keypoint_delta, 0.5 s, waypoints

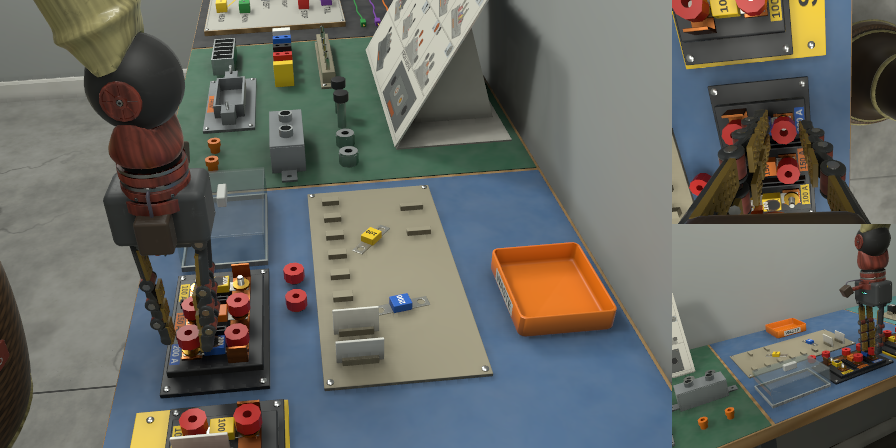R -181 524 571, 0 100 0, -100 0 -2, 31. Camera 583, -2 57 82, 100 4 0

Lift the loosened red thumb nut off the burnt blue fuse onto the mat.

R500501500473499454528500547
